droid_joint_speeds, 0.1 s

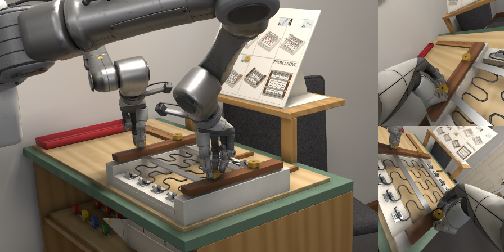R joints 91 67 -110 121 -136 35 -108, 528 -187 115, 0 1 -100, 88 47 0, 36, tips 14 25 134, 25 76 135, 7 77 135, -11 43 71. L joints 86 40 -103 126 68 -101 172, 530 138 112, 0 0 -100, -43 -90 0, 19, tips 15 -30 135, 26 -66 136, 7 -65 135, -11 -47 60. Torso joints 752. Base. Camera -288 -1266 592, 55 79 -26, 81 -58 -5

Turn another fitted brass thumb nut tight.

[0.00, 0.00, 0.00, 0.00, 0.00, 0.00, 0.00, 0.66, 0.000, 0.000, 0.000, 0.000, 0.000, 0.000, 0.000, 0.000, 0.000, 0.000, 0.000, 0.000, 0.00, 0.00, 0.00, 0.00, 0.00, 0.00, 0.00, 0.96, -0.010, -0.001, 0.004, 0.000, 0.000, 0.000, 0.000, 0.000, 0.000, 0.000, 0.000, 0.000, 0.000, 0.000, 0.000, 0.00]
